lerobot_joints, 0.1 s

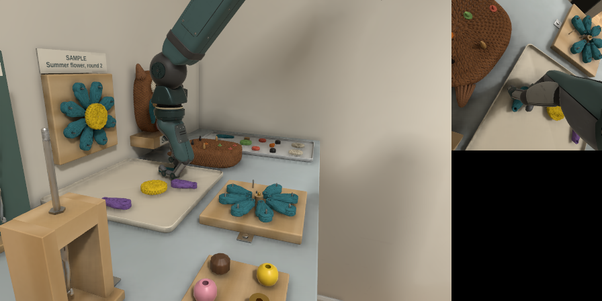R joints -17 68 71 41 -172, 662 158 14, 60 9 -80, -79 -11 -60, 0, tips 57 50 113, 21 42 63, 5 40 110. Torso joints 717. Base. Camera 154 565 259, 60 -75 -29, -78 -63 3
{"j1.pos": -16.6, "j2.pos": 68.3, "j3.pos": 70.6, "j4.pos": 41.1, "j5.pos": -171.6, "grip.pos": 0, "thumb_x.pos": 57.5, "thumb_y.pos": 50.4, "thumb_z.pos": 113.1, "index_x.pos": 20.6, "index_y.pos": 41.8, "index_z.pos": 63.2, "middle_x.pos": 5.4, "middle_y.pos": 40.1, "middle_z.pos": 109.7, "t1.pos": 717.0, "forward.pos": 0.0, "left.pos": 0.0, "turn_left.pos": 0.0}

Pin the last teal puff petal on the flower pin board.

{"j1.pos": -16.6, "j2.pos": 68.5, "j3.pos": 70.5, "j4.pos": 40.9, "j5.pos": -171.6, "grip.pos": 0, "thumb_x.pos": 57.7, "thumb_y.pos": 47.6, "thumb_z.pos": 113.4, "index_x.pos": 20.9, "index_y.pos": 41.1, "index_z.pos": 63.9, "middle_x.pos": 5.4, "middle_y.pos": 40.2, "middle_z.pos": 109.7, "t1.pos": 717.0, "forward.pos": 0.0, "left.pos": 0.0, "turn_left.pos": 0.0}
